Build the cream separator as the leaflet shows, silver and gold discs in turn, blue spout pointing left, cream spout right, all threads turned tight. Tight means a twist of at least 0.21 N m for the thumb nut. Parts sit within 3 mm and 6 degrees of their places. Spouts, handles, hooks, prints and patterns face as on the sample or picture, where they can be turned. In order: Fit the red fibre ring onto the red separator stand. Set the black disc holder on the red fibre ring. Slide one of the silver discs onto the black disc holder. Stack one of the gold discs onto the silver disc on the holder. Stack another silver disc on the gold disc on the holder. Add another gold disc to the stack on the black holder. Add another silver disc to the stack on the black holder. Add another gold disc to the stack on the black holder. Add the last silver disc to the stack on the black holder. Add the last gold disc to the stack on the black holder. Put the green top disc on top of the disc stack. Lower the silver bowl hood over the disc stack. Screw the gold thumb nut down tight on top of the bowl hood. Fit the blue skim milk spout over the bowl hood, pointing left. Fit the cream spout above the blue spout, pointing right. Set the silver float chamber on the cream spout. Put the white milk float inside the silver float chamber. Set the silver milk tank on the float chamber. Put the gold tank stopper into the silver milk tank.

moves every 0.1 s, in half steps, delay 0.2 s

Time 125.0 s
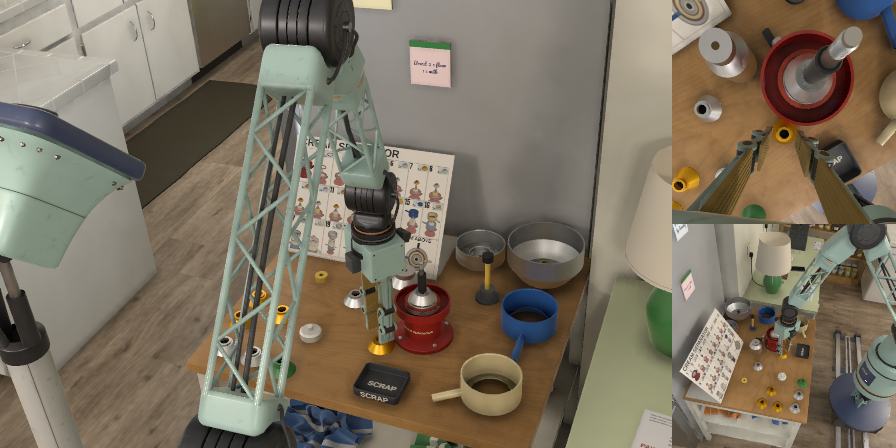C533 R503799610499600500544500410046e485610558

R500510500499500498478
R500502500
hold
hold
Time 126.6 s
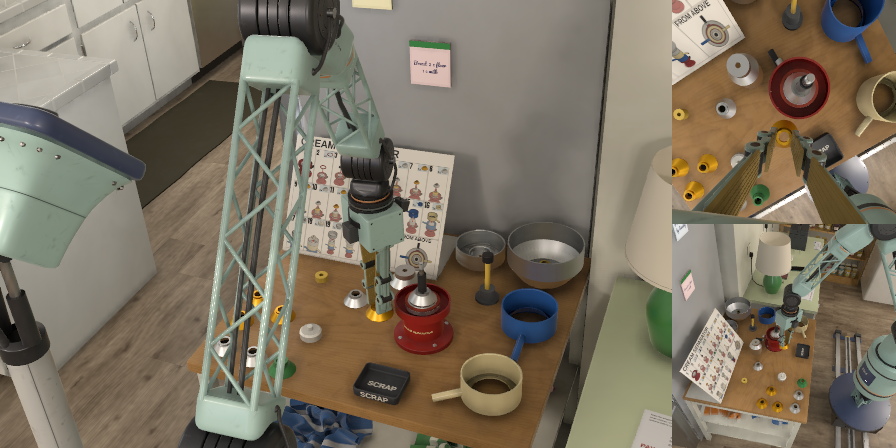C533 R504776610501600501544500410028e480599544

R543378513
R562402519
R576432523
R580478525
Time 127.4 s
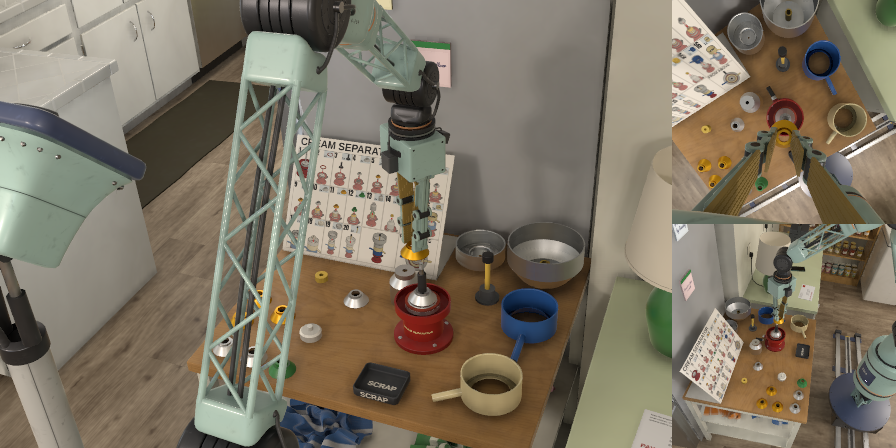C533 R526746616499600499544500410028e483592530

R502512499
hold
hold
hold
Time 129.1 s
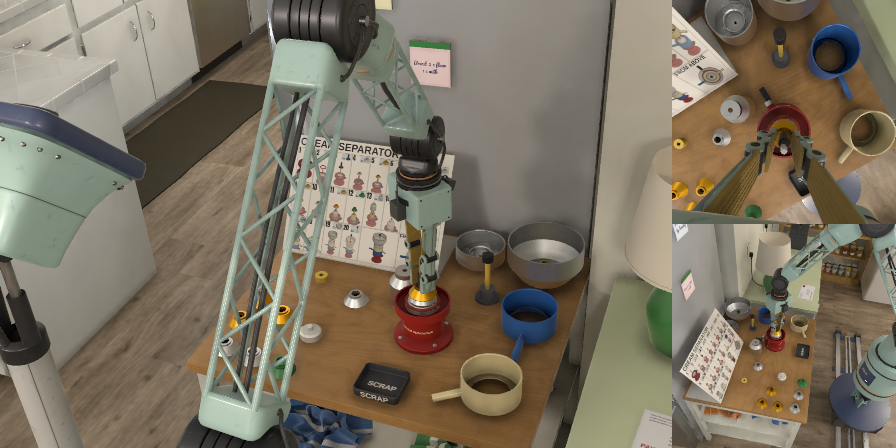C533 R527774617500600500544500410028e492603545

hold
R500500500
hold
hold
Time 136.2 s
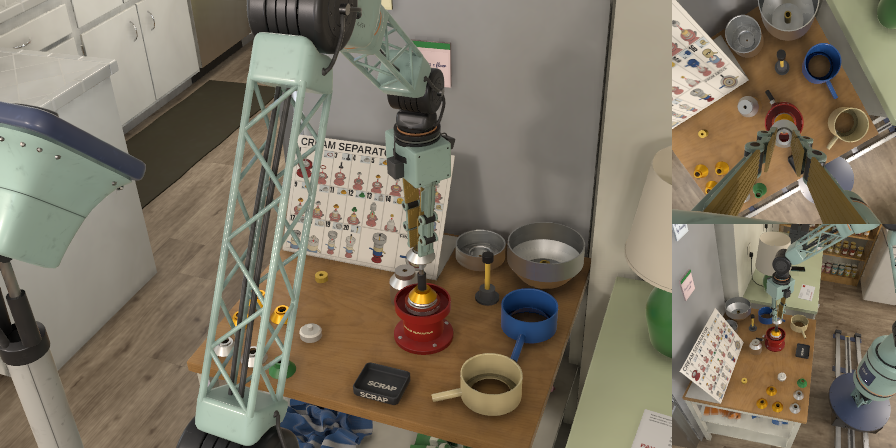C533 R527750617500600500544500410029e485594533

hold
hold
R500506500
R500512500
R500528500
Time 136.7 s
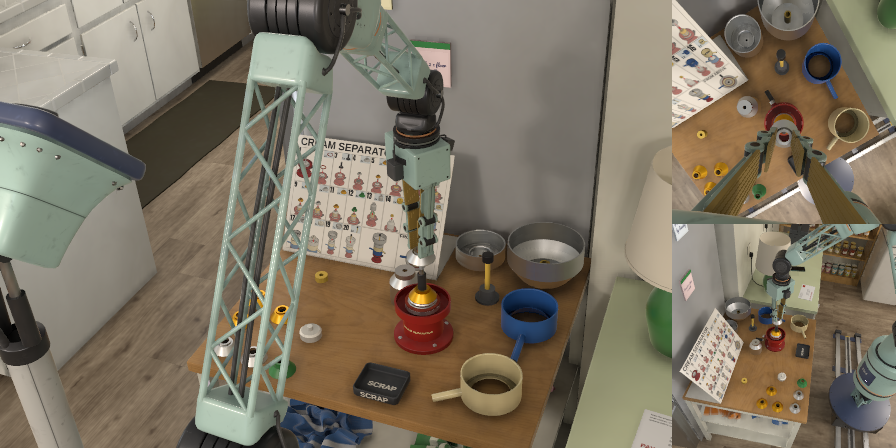C533 R527750617500600500544500410029e486594533

R502542499
R503560501
R500568500
R500570500
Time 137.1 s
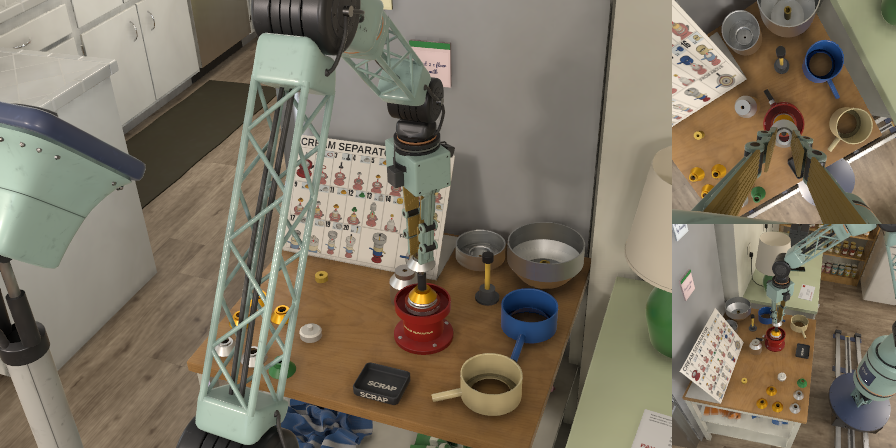C533 R527756617500600500544500410029e487596535

R500560500
R500546500
R500532500
R499518498
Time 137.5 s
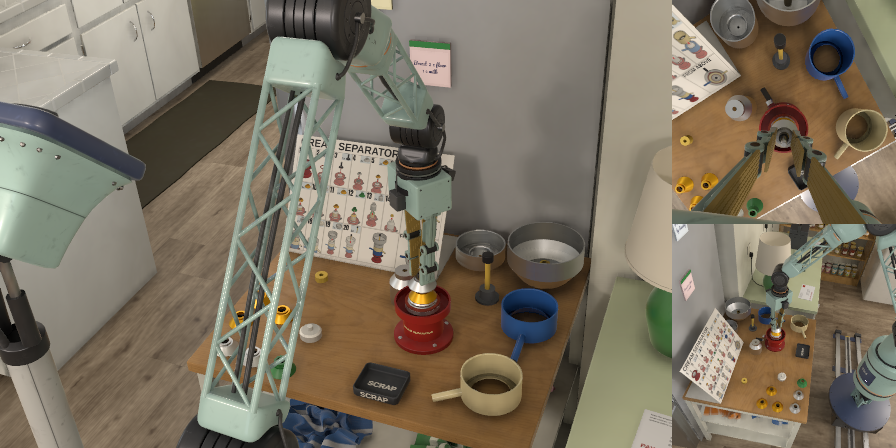C533 R527769617500600500544500410029e491601543

R500508500
hold
R500502500
hold
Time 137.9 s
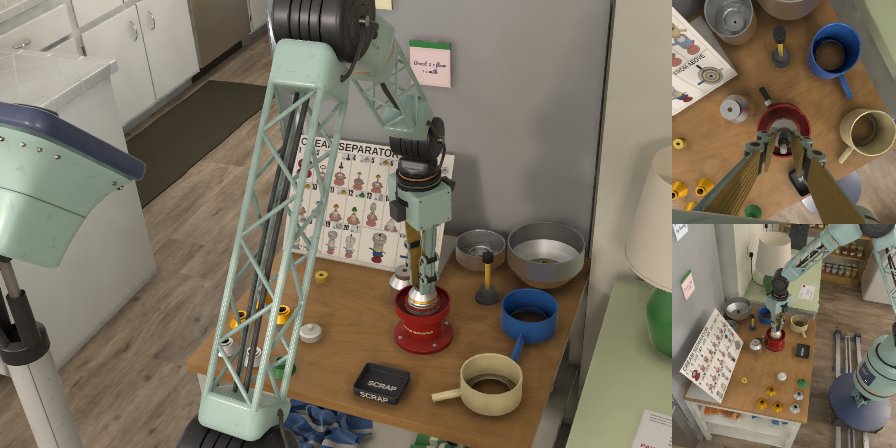C533 R527774617500600500544500410029e492603545

hold
R500502500500500500513
hold
hold
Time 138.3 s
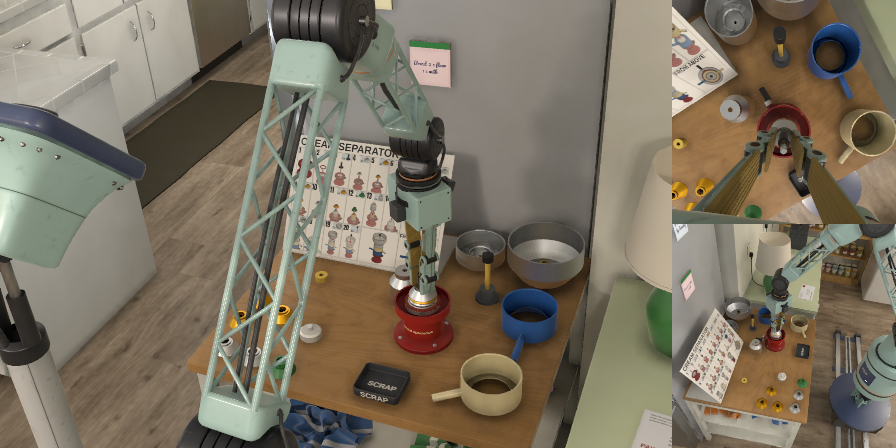C533 R527774617500600500544500410029e492603545

hold
R500500500
hold
R500494500
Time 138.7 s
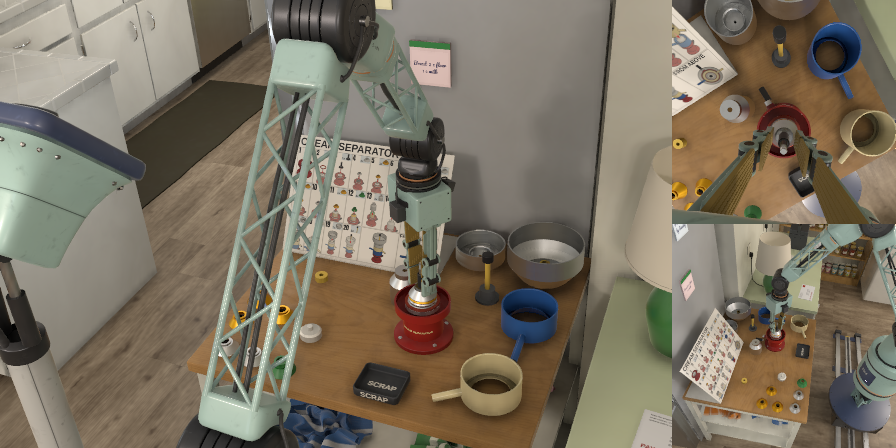C533 R527774617500600500544500410042e492603545

R500488500
R500464500
R500432500
R496400502500500500504
R488384504
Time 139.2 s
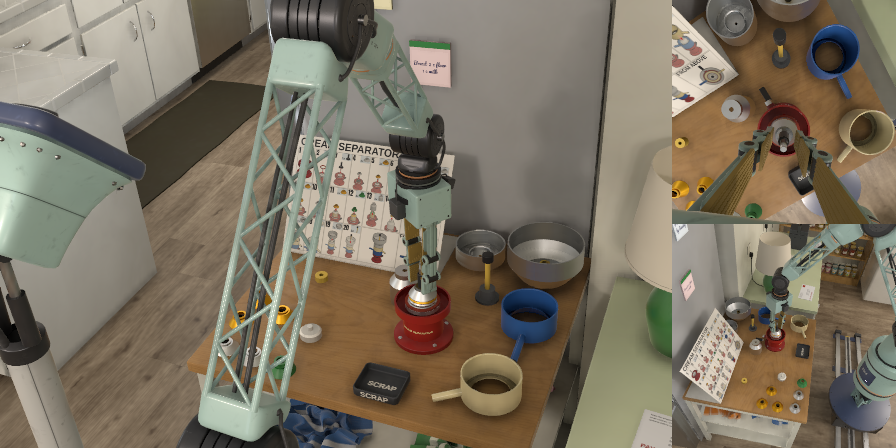C533 R527771617500600500544500410042e491601543

R469396510
R443422517
R414464526
R393498533
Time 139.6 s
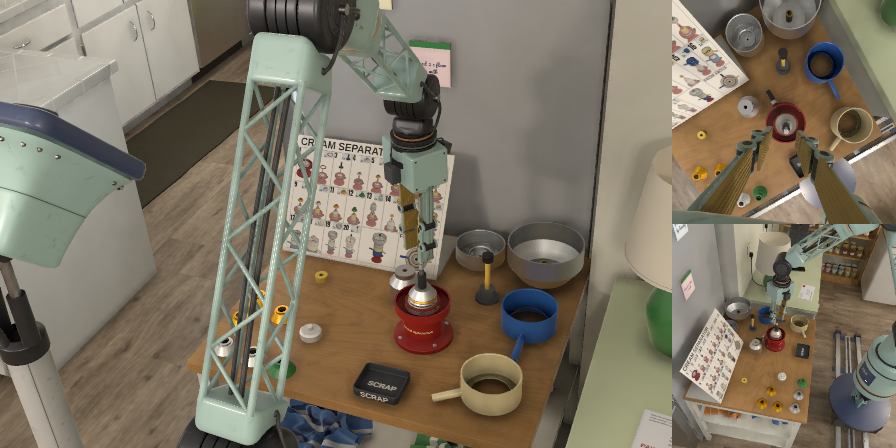C533 R525750618500600501544501410046e484593532

R380528535
R381548537499500503500
R386560534
R390568532
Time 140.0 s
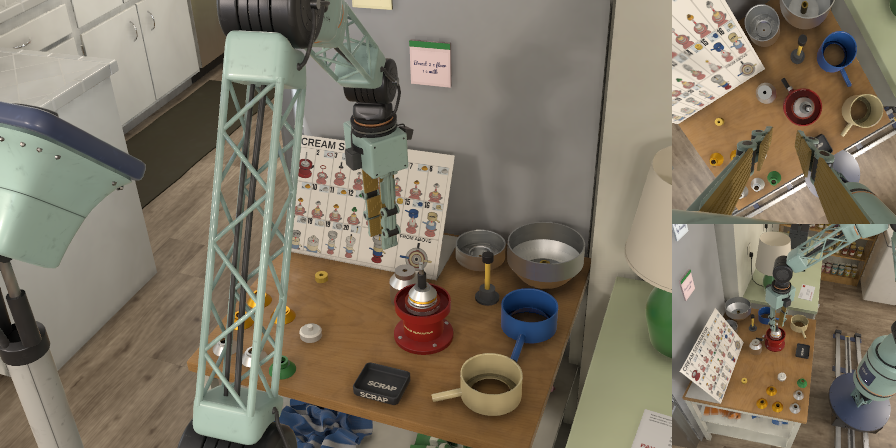C533 R505747624501600500544499410046e474592534

R392574531
R394578532
R396582531
R400584529
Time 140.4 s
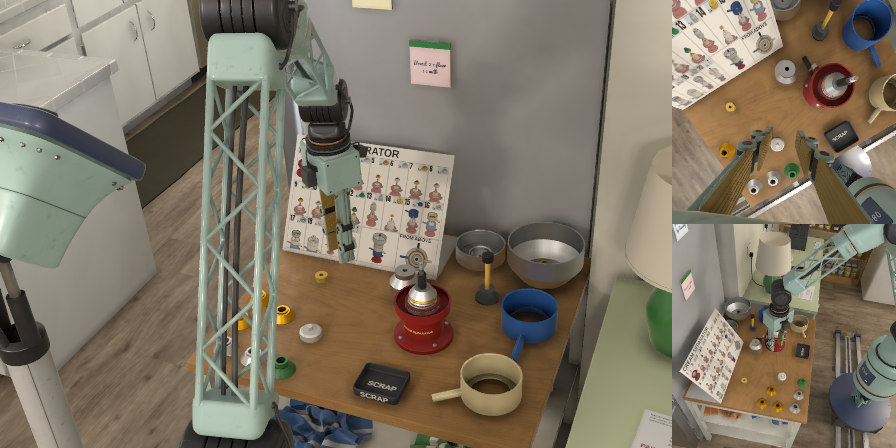C533 R482760630501600499544499410046e465597544

R404590529
R406592528
R416590525
R433582518
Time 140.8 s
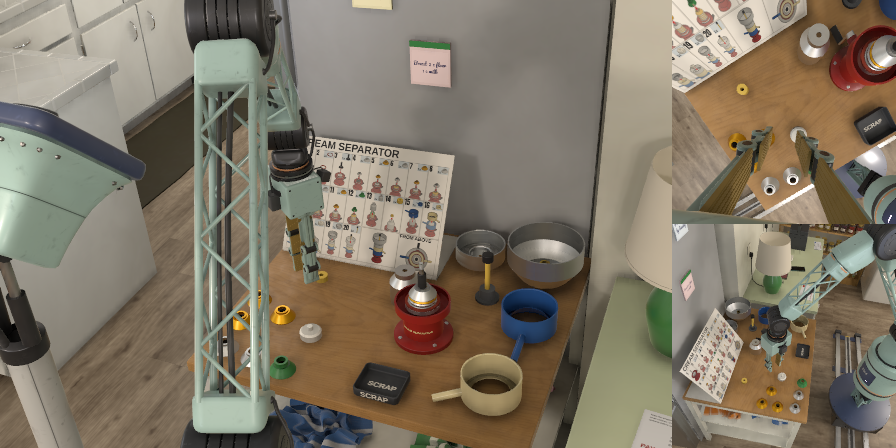C533 R462777636501600499544498410046e456605558

R457566512
R478548505
R494528501
R500516500
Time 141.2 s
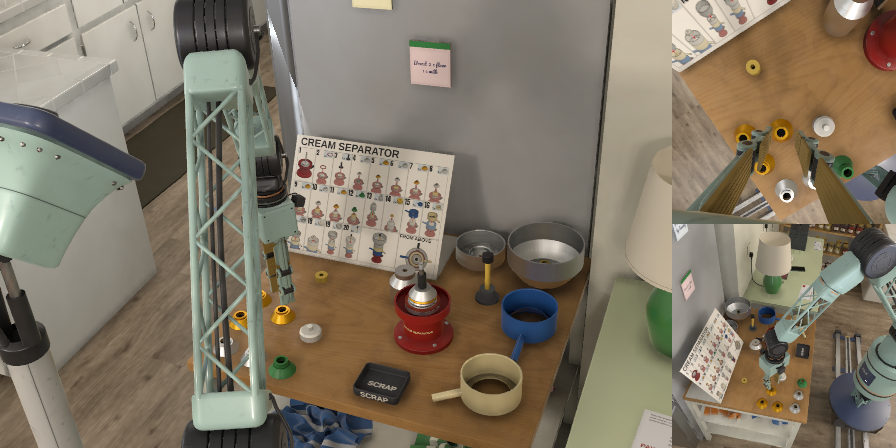C533 R448793641501600499544498410046e448615570

R500506500
hold
hold
hold
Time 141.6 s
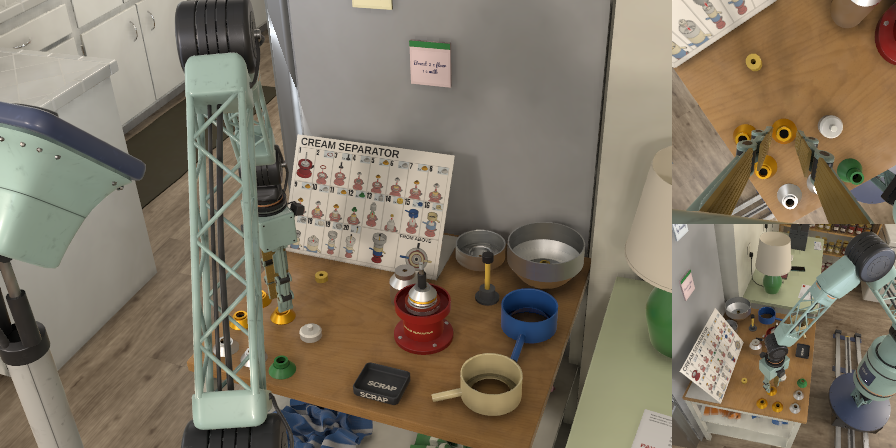C533 R447797641500600500544500410046e448617572

hold
R500508500
R500516500
R498524501
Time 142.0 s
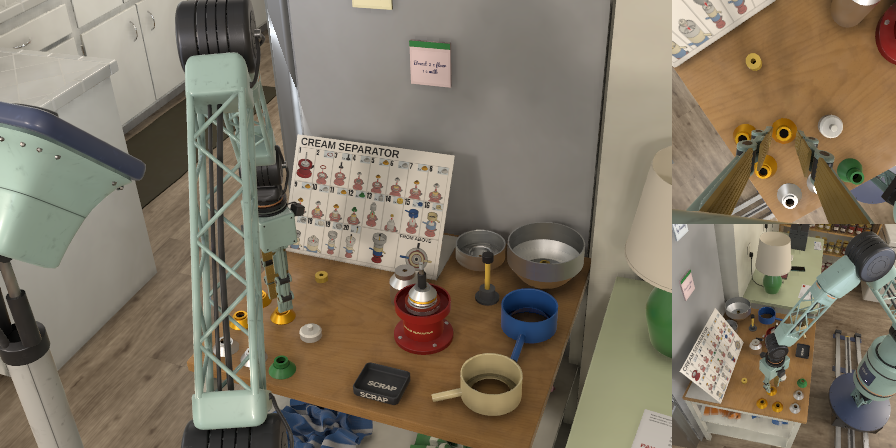C533 R447797641500600500544500410046e448617572

R498526501
R500522500
R500512500500500500478
R500502500
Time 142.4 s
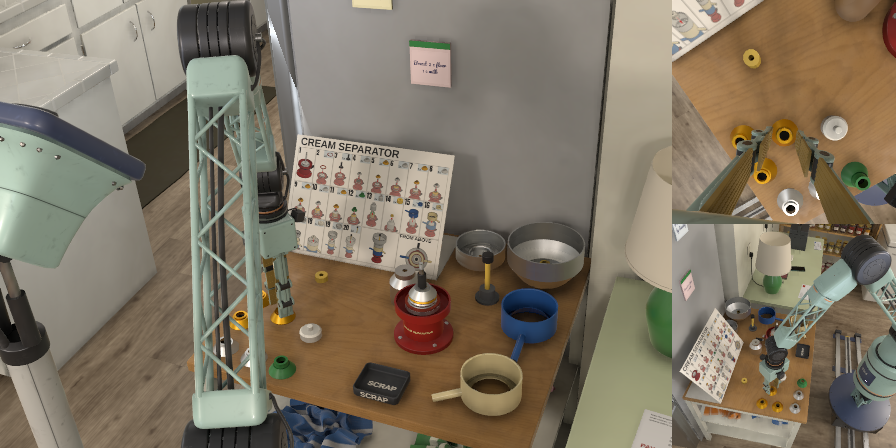C533 R447802641500600500544500410046e448619574

hold
hold
hold
hold
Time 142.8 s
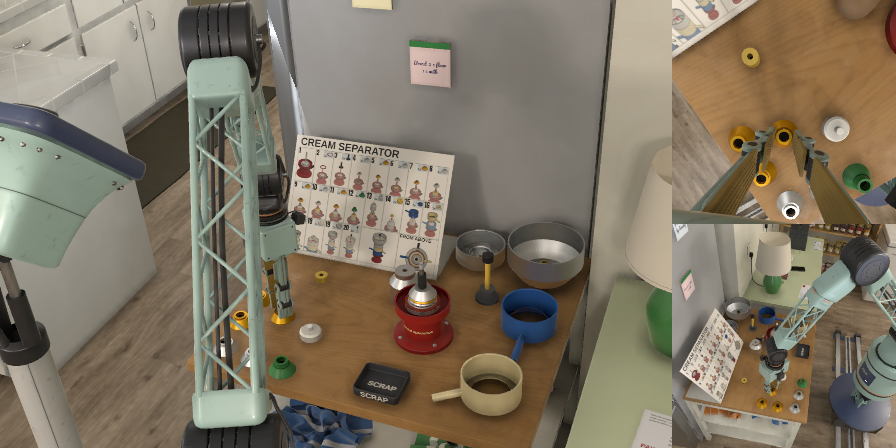C533 R447803641500600500544500410030e448620575

R500500500
R500494500500500500494
R502482499
R510452497
R520424494
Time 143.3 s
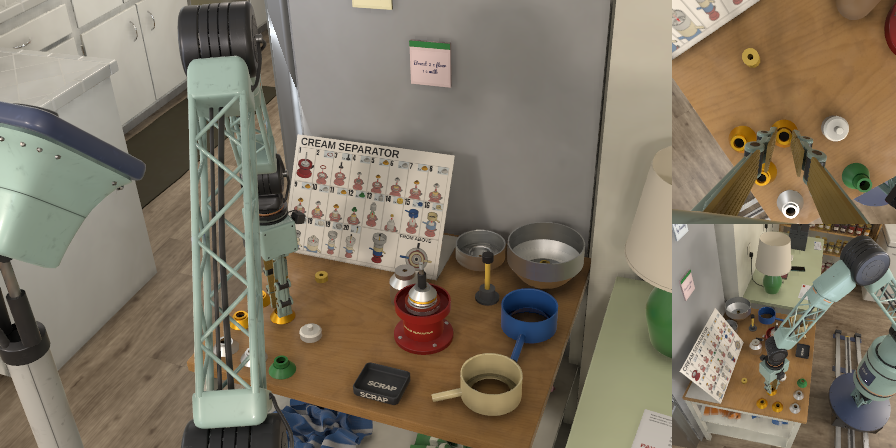C533 R447802641500600500544500410029e448620575

R542402489
R561398483
R576402477
R586410474
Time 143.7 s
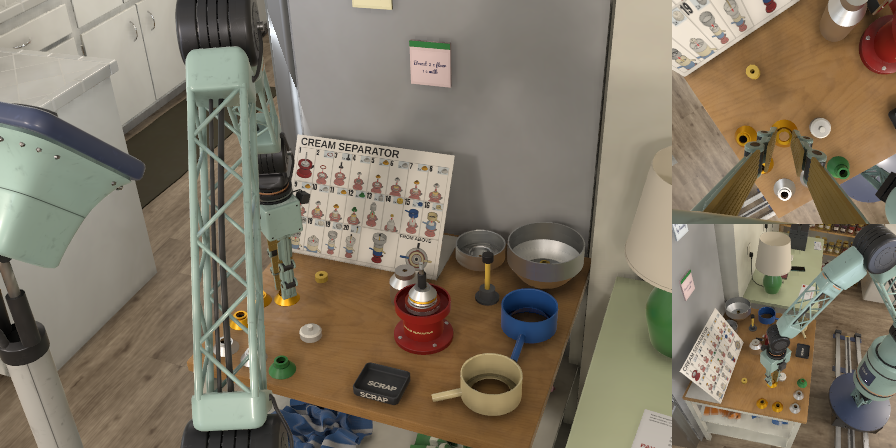C533 R453786639500600501544501410029e451611566

R594418472
R598422472
R602426470
R606432468
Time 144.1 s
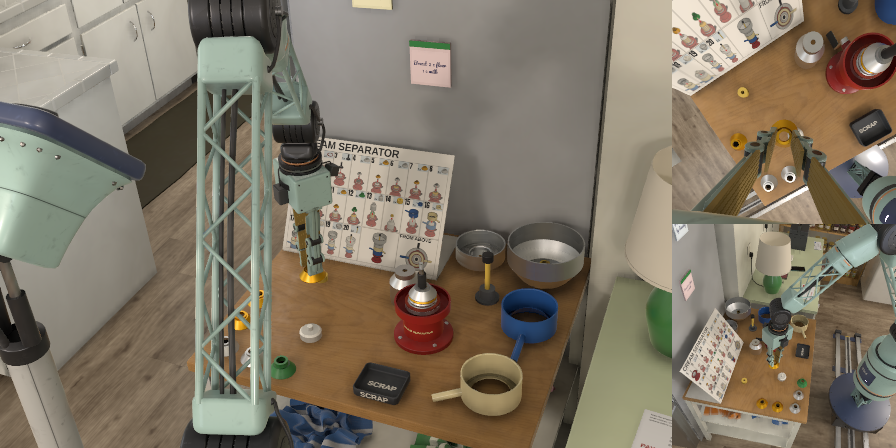C533 R470768634499600501544502410029e460601552

R607436467
R610442468
R614446466
R615454465
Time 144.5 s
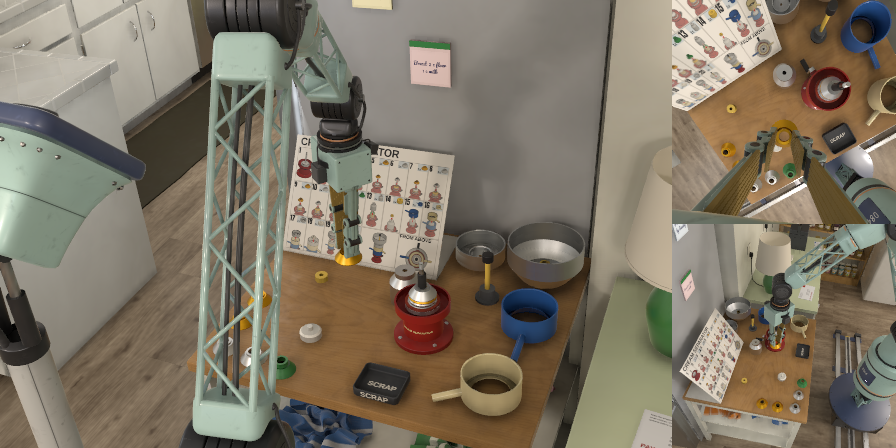C533 R491754627498600501544502410029e469594540

R617464464
R615478465
R597502473
R569522481
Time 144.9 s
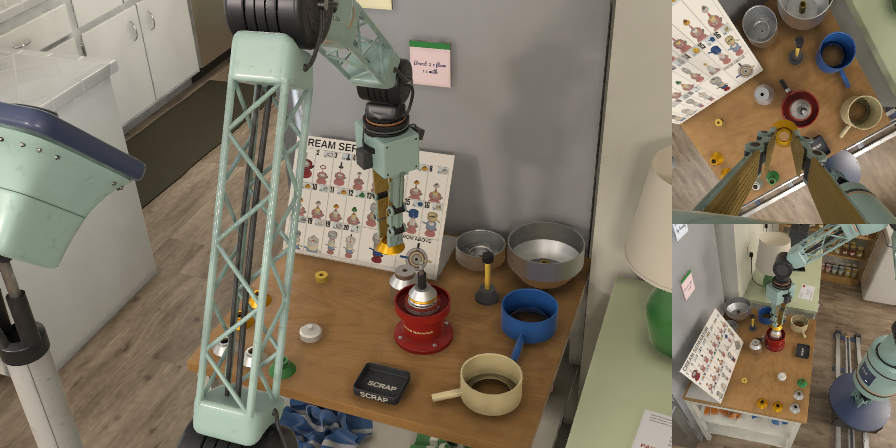C533 R515745620498600501544502410029e478591531

R537534489
R513530495
R502520499
R500512500
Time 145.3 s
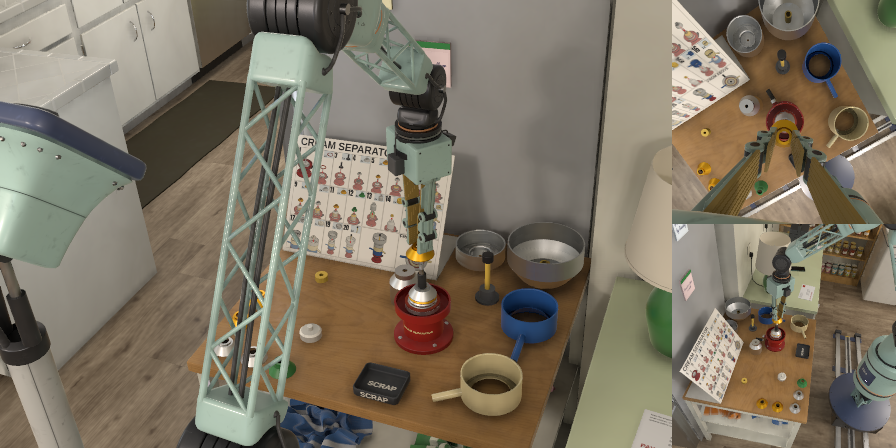C533 R527748617499600500544501410029e485593531

hold
hold
hold
R500504500
R500512500
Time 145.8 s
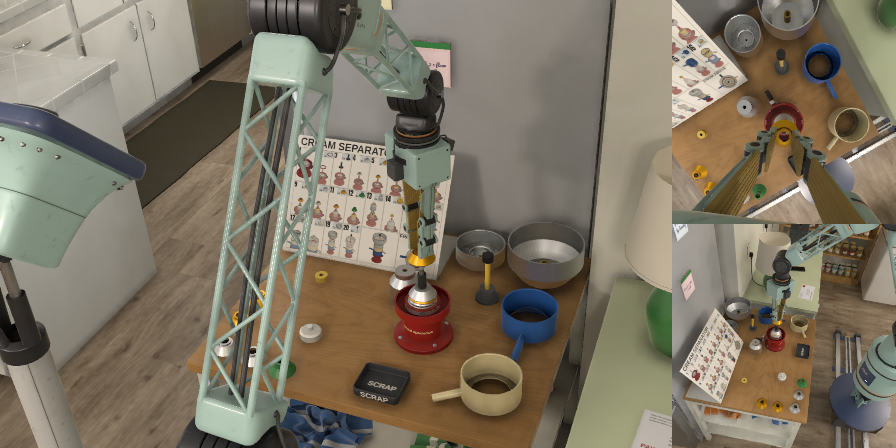C533 R527750617500600500544500410029e486594533

R500526500
R501540502
R501556502
R500566500
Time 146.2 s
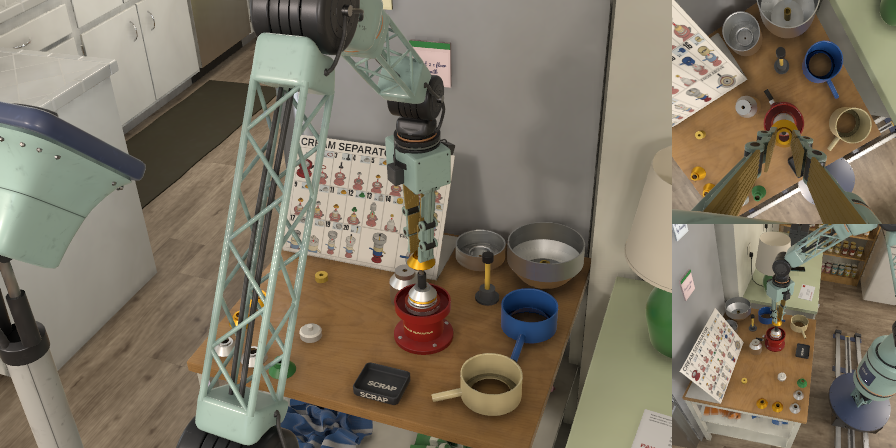C533 R527754617500600500544500410029e486595534

R499566498
R500558500
R500542500
R500530500
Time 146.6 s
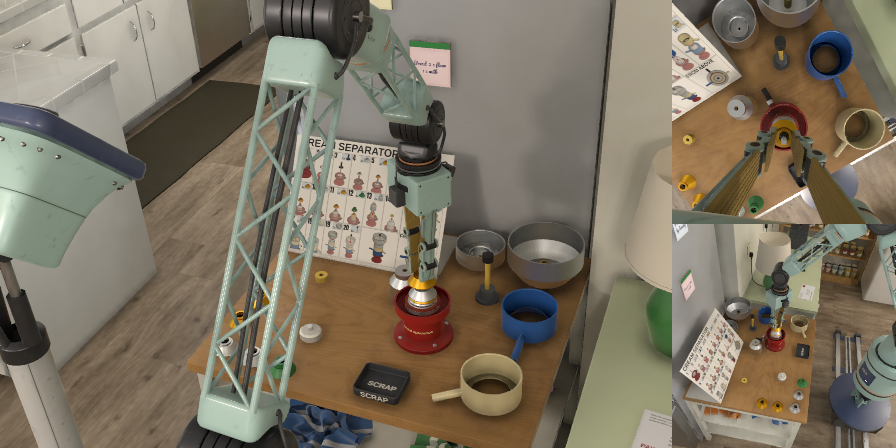C533 R527767617499600500544500410029e490599541

R499514498
R500508500
hold
hold
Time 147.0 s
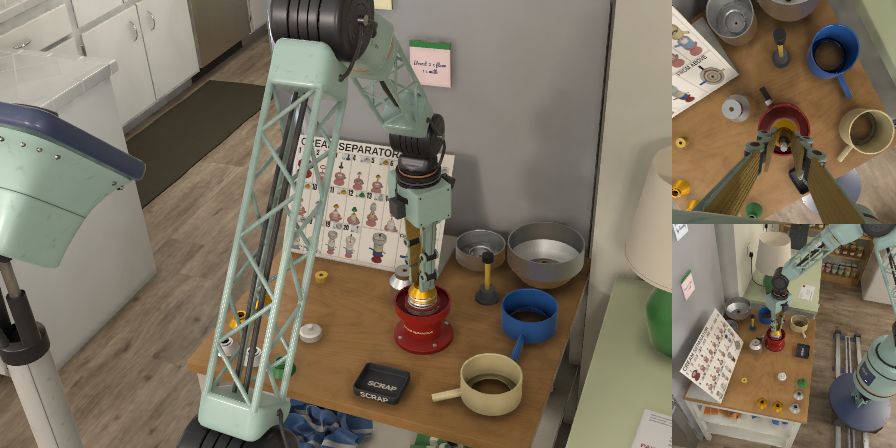C533 R527772617500600500544500410029e491602544

R500502500500500500513
hold
hold
hold
hold
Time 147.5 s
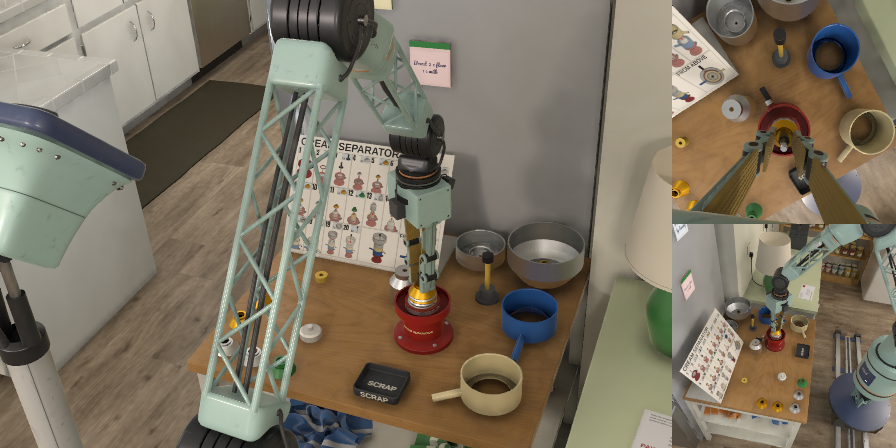C533 R527772617500600500544500410039e491602544

hold
R500494500
R500486500
R500460500
R501426502
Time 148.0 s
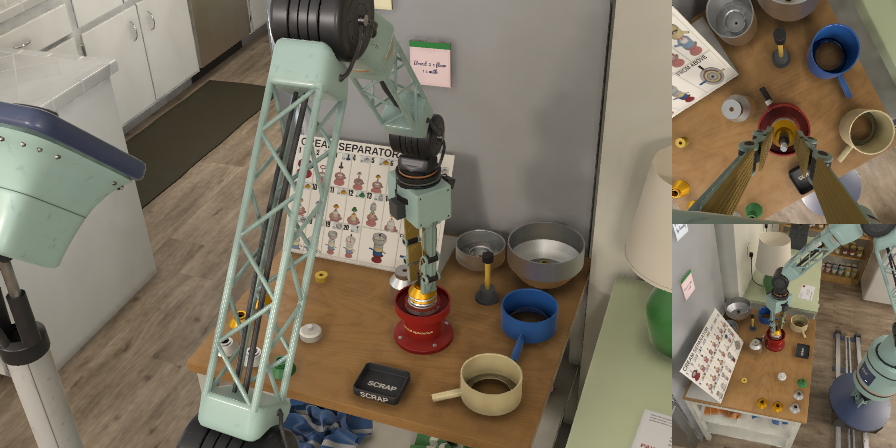C533 R527772617500600500544500410042e491602544

R493396499500502500504
R478388496
R452404494498506501500
R417436490498510501500
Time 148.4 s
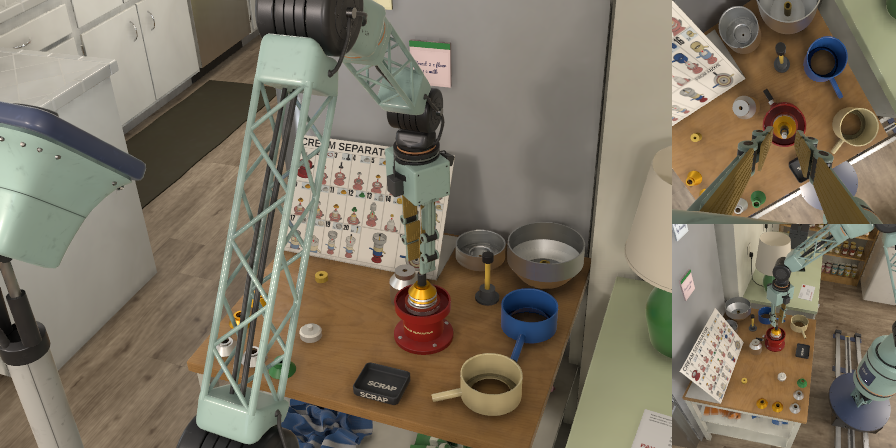C533 R526756617500600501543501410046e487596537

R390476489498514501500
R372510485498516501500
R369534484498516501500
R369550484499516503500
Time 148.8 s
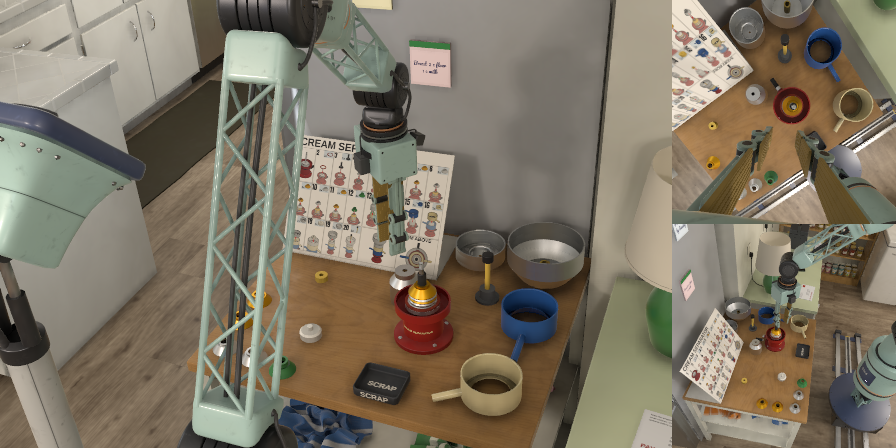C533 R509745615501600501536500407046e476589527

R373556484500516504500
R376564485498516505500
R379570486498514505500
R381576487500514504500
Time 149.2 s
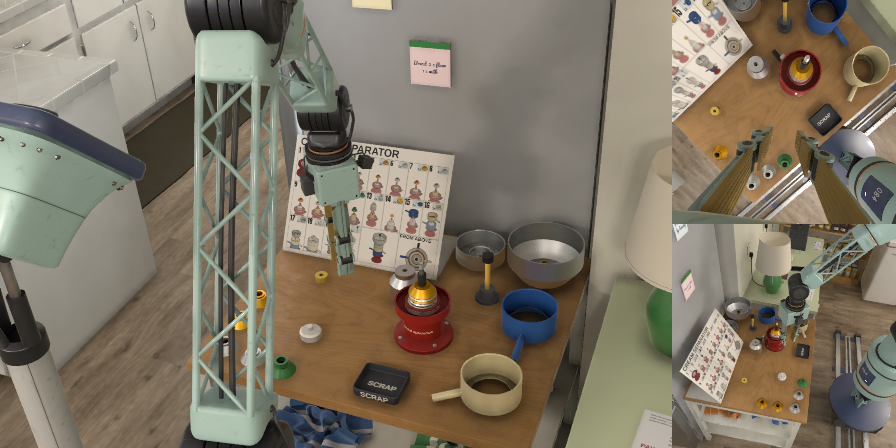C533 R483755612502600501525500403046e465588528

R383580486500514504500
R385582485500514504500
R389584485500514504500
R392588485501514506500
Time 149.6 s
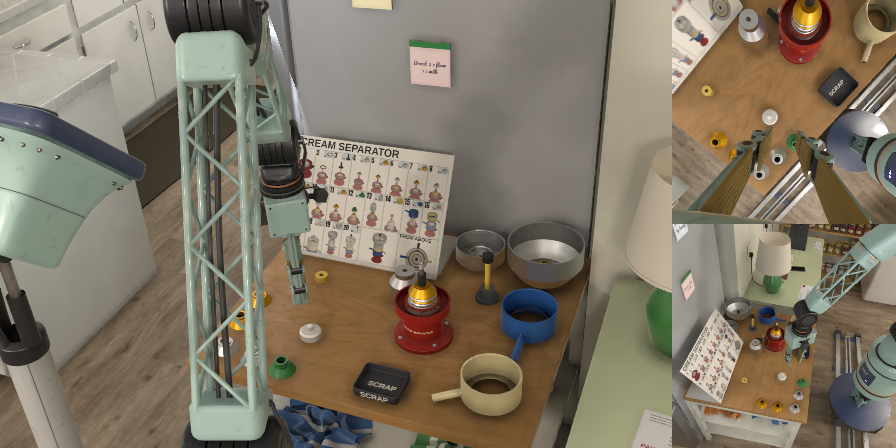C533 R459770609502600500515499401046e455591536

R402588487501512506500
R419582489500510504500
R443568492500506504500
R469552496
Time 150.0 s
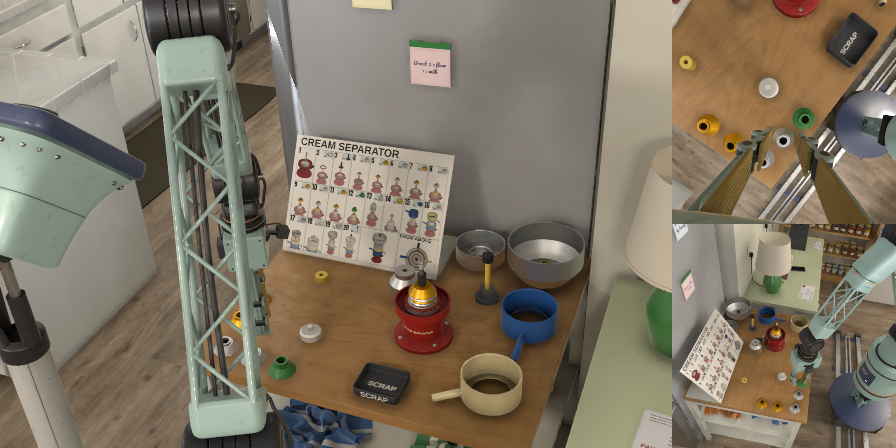C533 R439787607502600500506500400046e443598548

R487534498
R496518497
R499508498
hold
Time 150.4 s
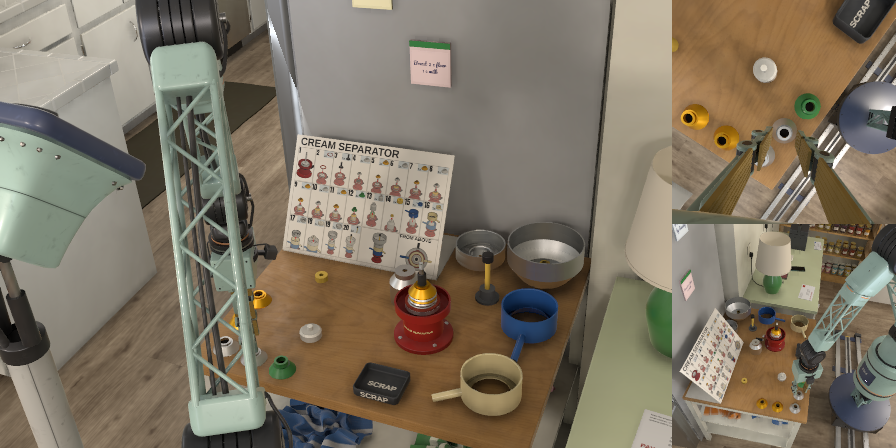C533 R433797606501600500504500400046e438605557

hold
hold
R500508500
R500516500
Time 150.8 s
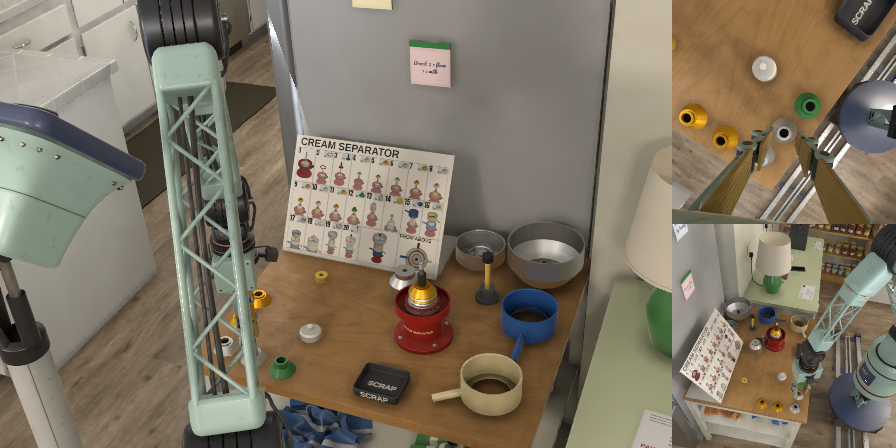C533 R433797606500600500504500400046e438605557

R500524500
R500526500
R500520500
R500510500500500500478
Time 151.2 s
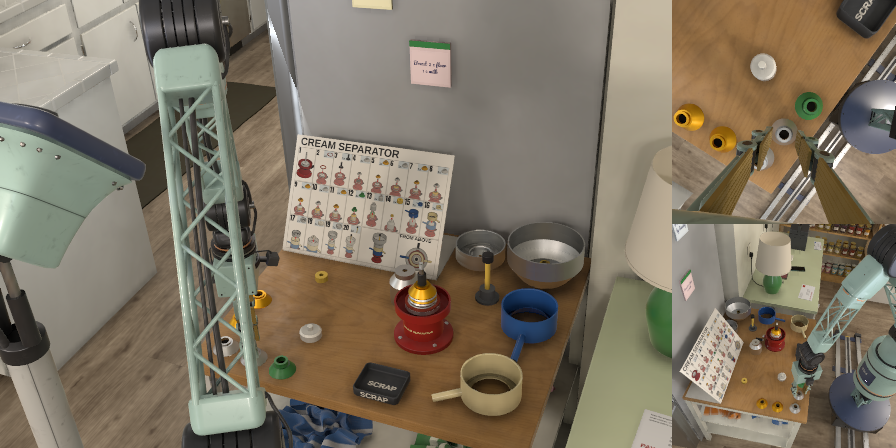C533 R433801606500600500504500400046e438607560

R500502500
hold
hold
hold
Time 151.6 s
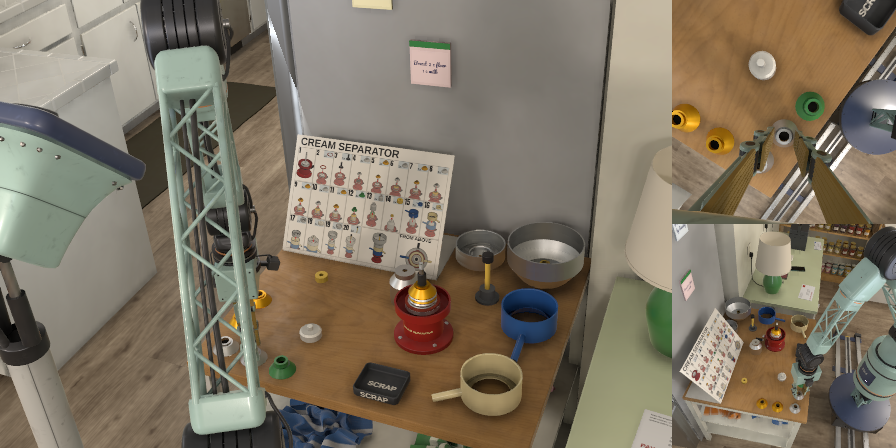C533 R433803606500600500504500400033e438609562

hold
R500500500500500500494
R500492500
R500480500
R505452502
R514424501
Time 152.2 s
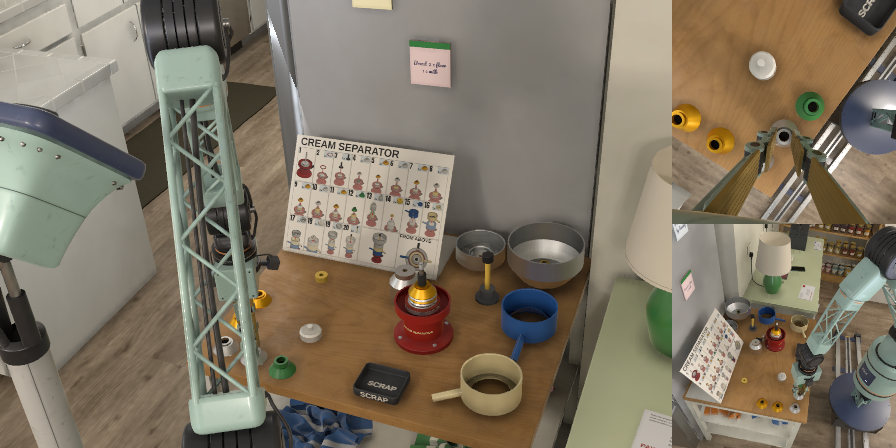C533 R433802606500600500504500400029e438608562

R531398504
R548390506
R568394509
R583402510
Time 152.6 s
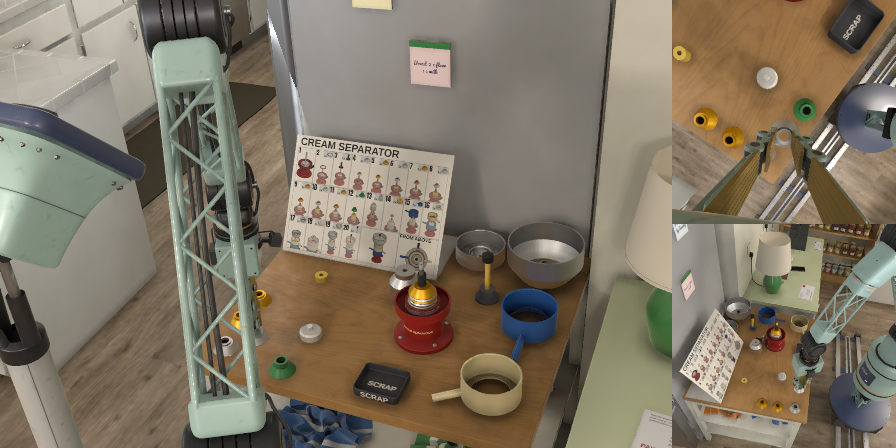C533 R437785606500600501504501400029e441600550

R594412511
R600418512
R607428513
R612436515
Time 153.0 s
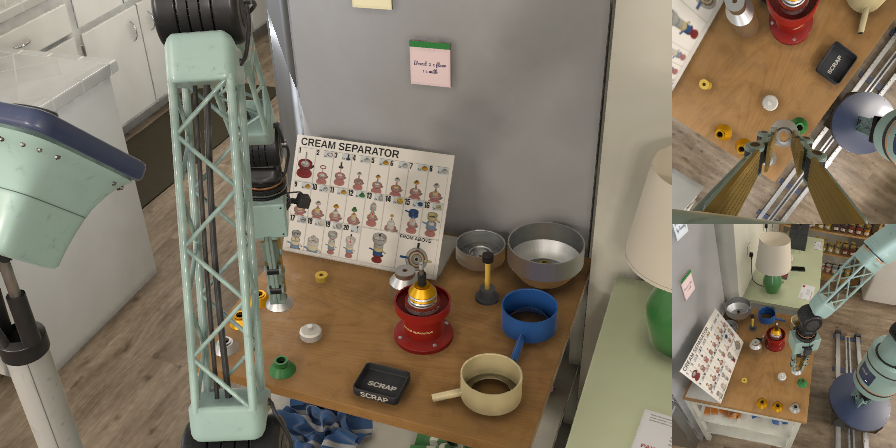C533 R454765608498600500504500400029e451590535

R615442515
R619446513
R621454514
R624460515
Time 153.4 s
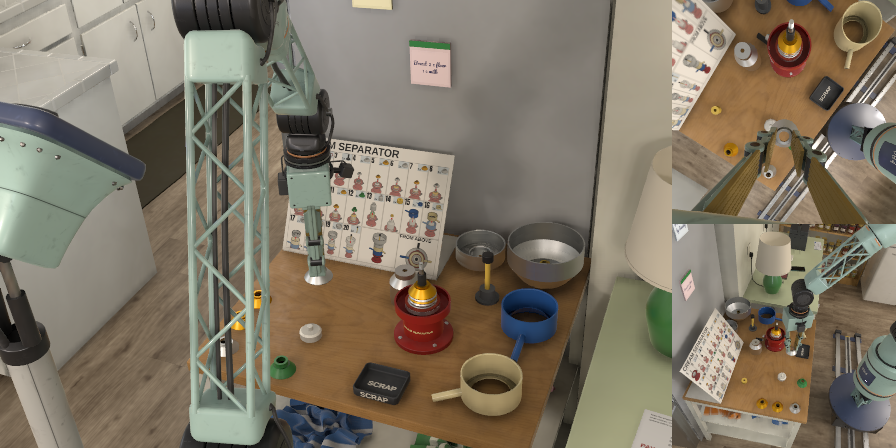C533 R479751611498600500504500400029e463587526

R625468517
R627474516
R628486515
R626498514
